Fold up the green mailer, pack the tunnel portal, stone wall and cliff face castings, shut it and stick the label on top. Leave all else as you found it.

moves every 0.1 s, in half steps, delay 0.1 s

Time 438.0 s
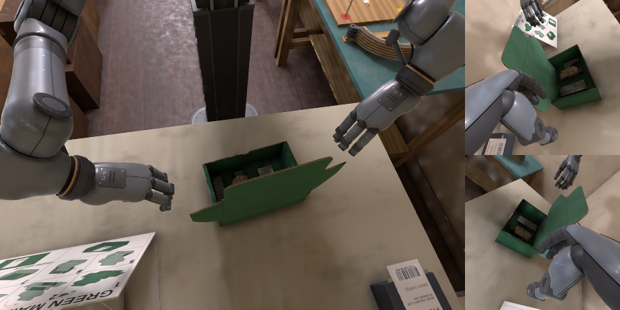C562 R458623297500600499599500514057t516510624i527583625m506583625r484583621e409586372 L568620330500600500579500561054t517488624i527418625m506418625r484418621e625561422

hold
hold
hold
R499494507497498499500m500499500r500499500 L499496507497502499500m500501500r500501500
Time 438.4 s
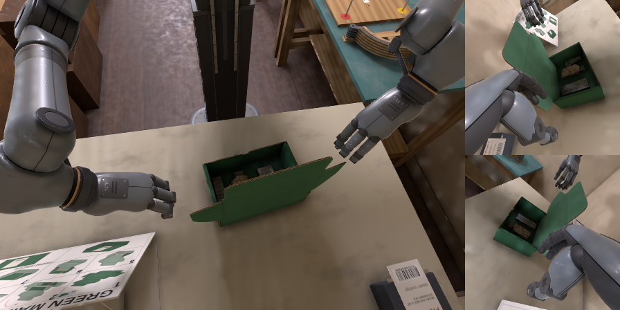C562 R459624294500600500599500514057t516510624i527583625m506583625r484583621e409586371 L569622328500600501579500561054t517488624i527418625m506418625r484418621e625562422

R504498498493490499500t500504500i500495500m500495500r500495500 L502500499494512496500t500499500i500501500r500503500
R507500495487480499500 L502500495489524494500t500494500i500503500m500502500
R507498497482472499500t500504500 L503498497485530491500t500498500i500502500m500503500
R506496499481470497500 L503496501483532490500t500496500i500502500
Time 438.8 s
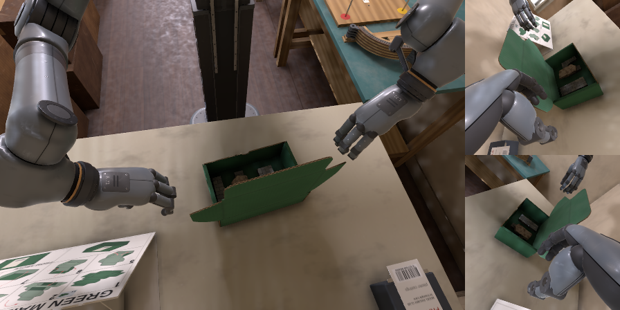C562 R460624294501600493597501524049t516513624i526579625m506579625r485579621e409586371 L569621328503600494586500551050t517486624i527420625m506419625r485421621e625562422

R509492500481470495500t501507499i500496499m500498499 L503494503482534493500t501490499i500506499m500504499
R508494499482470495500t500501500i500500499m500500499 L504496500482534495500t500498500i500502500m500501500
R508498494484470494500i500501500m500501500 L505500496483532496500t500503500
R509500492483470492500 L504500494483532496500i500498500m500499500
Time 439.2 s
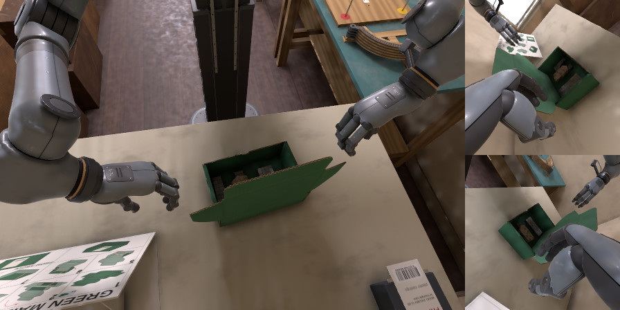C562 R462622294508598480589502546044t517517624i526577624m506578624r485579621e409586371 L570620328505598479596500527041t517481623i526423625m506422625r485421621e625562422

R508498494485470491500 L505500496481532497500t500503500
R507496495485470491500 L505502498482532499500
R509498496487470490500 L505502496482532499500
R509500496489470490500 L504502494480532500500
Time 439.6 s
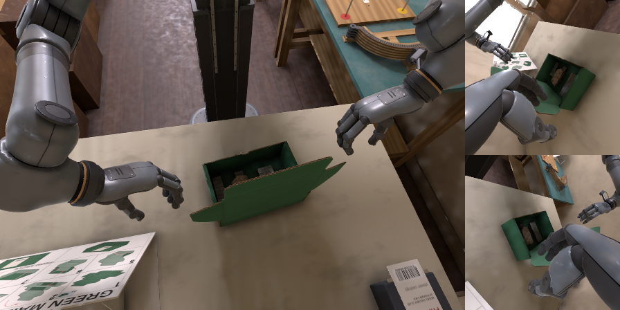C562 R464622292520594471576503565047t517516624i526578625m506579625r485579621e411586370 L571620326500594465600501503047t517485624i526422624m506422625r485421621e625563423

R508502494490470487500 L504502494481534502500
R510502493491470484500 L504504494484534503500
R510504493492470486500 L503504492483532505500
R510504493492470486500 L504506494483532505500
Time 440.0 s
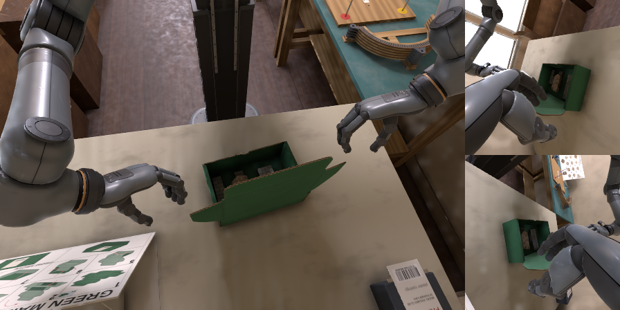C562 R467622291536589471560502580047t517515624i526578625m506579625r485579621e414585367 L571621324488588454597501477047t517485624i526422624m506422625r485421621e624567422

R510506493494470485500 L504506494483534505500e492514486
R510506493495470485500 L503508492484534507500
R512508493497470484500 L500508489486534508500
R512510493497470484500 L499506487488534507500
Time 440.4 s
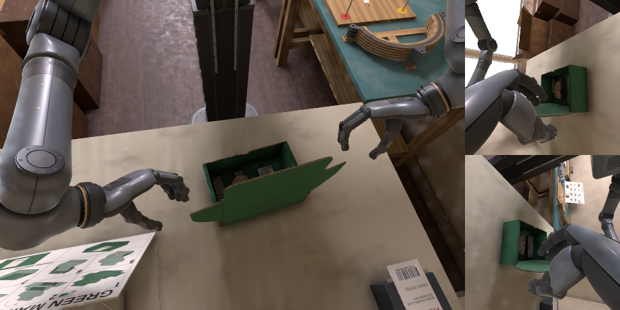C562 R470623289553582478539500592047t517515624i526578625m506579625r485579621e419583362 L571622323471581449588501453047t517485624i526422624m506422625r485421621e622571419

R510510493498476486500 L500506489490528507500
R507506495498482490500 L499506494493520505500
R504502498498490495500 L499502498497510503500
hold
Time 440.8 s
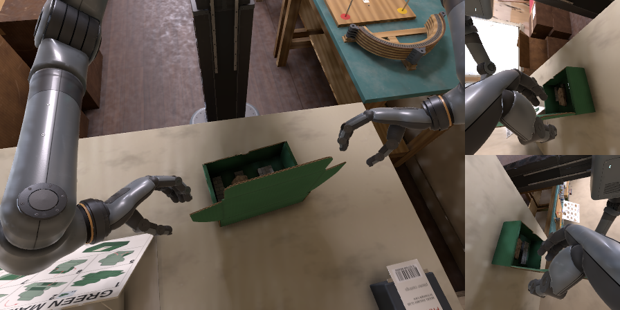C562 R472625288564576486523498597047t517515624i526578625m506579625r485579621e427579357 L570623320458576450578502437047t517485624i526422624m506422625r485421621e618575413

hold
hold
hold
hold
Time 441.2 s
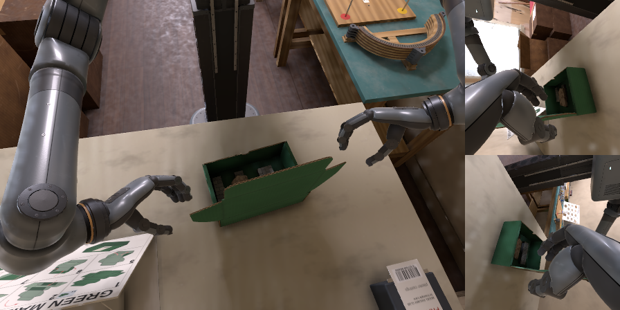C562 R472625288564576486523499597047t517515624i526578625m506579625r485579621e428579356 L570623321457576450577502437047t517485624i526422624m506422625r485421621e618575413

L501500497
R500500500 L501500497
hold
hold
R519522505t500505500i500495500m500495500r500495500 L483522492499500498500t500495500i500505500m500505500r500505500
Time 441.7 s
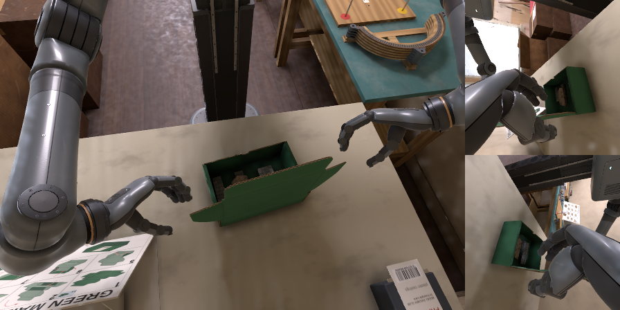C562 R472625288564576486523499597047t517515624i526578625m506579625r485579621e428579356 L571623320458576451578502437047t517485624i526422624m506422625r485421621e617575413

R537546510 L467544484
R542554510t500505500i500495500m500495500r500495500 L459552481499500498500t500495500i500505500m500505500r500505500
R537546510t500505500i500495500m500495500r500495500 L464548483497498499500t500496500i500504500m500505500r501506500
R524530509t500505500i500496500m500495500r500495500 L475532489t500496500i500504500m500505500r500506500e488510488
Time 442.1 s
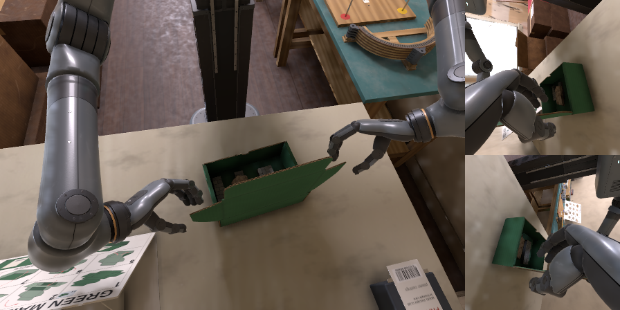C562 R478633290564576486523499597037t517520624i526573624m506574625r485574621e431582357 L565631317458576450577501437037t517480624i526427624m506427625r485426621e614579409

R511514506t500505500i500496500m500495500r500495500 L490514498t500496500i500504500m500505500r501506500
Rt500505500i500496500m500495500r500495500 L498502501t500496500i500504500m500505500r501506500
Rt500505499i500496500m500495500r500495500 Lt500496500i500504500m500505500r501506500
R500500500500502500500t500505499i500496500m500495500r500495500 Lt500496500i500504500m500505500r501506500
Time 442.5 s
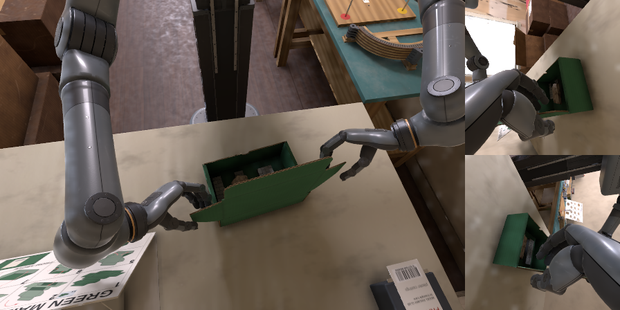C562 R482637291564576486523499597026t517526624i525568625m506568625r486568621e433584358 L562636316459576449578500437027t517476624i525431624m506433625r486433621e612581408

R498500501t500505500i500496500m500495500r500495500 Lt500496500i500504500m500505500r501506500
R499500507498506501500i500496500m500495500r500495500 L497498503t500495500i500504500m500505500r500504499
R498498516498512501500t500499500i500495500m500495500r500495500 L496498506500496500500t500495500i500504500m500505500r500500499
R499500522500514500500i500495500m500495500r500499500 L496498506500494500500t500495500i500504500m500505500
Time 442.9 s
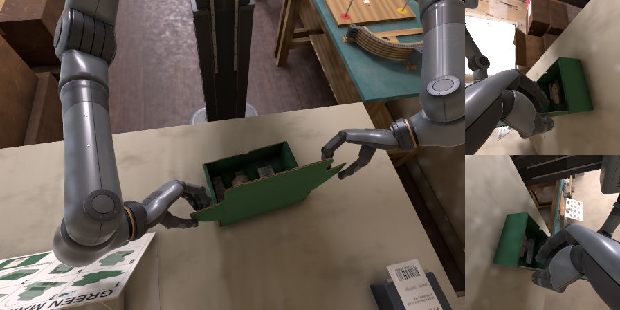C562 R482637291563576484526499597016t517530624i525563625m506561625r486562621e431585359 L561636316459576449578500437017t517471624i525436625m506439625r486440621e612581408

R500500524499514498500i500495500m500495500r500501500 L495498509500494500500t500495500i500504500m500505500
R500498520499510498500i500495500m500495500 L491500510500492500500t500495500i500505500m500505500
R502498514502508499500i500495500m500495500 L490500511500488500500t500499500i500505500m500503500
R506500519500516500500i500495500m500496500e472518530 L485500515499482498500t500500499i500505500m500500499
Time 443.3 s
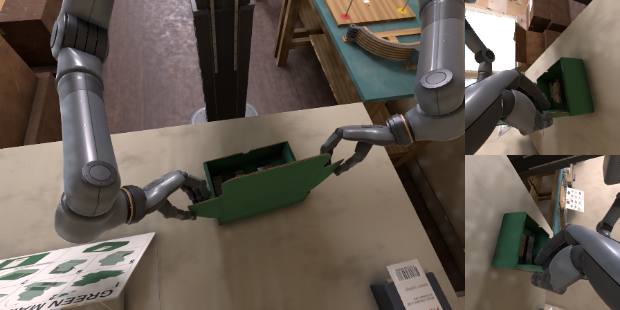C562 R481637296561576477535500594012t516527624i524557625m506555625r486561621e423592367 L560635318462576447581500441007t517467624i525442625m506444625r486438621e614581411

R510502528500524500500t501506499i500498499m500499499r500499499e459526546 L476500519502474499500i500505500
R513500534500530500500t502517496i500494497m500498498r500497499 L471500519502470499500t501491498i500502499m500502499
R514500531500532500500t503526492i499490495m500495497 L472498516500468500500t502481495i500506497m500506498r500501500
R515498524500534500500t503527490i499490495m500493496r500497499 L477498512500468500500t503474491i499509495m500508497r500502499
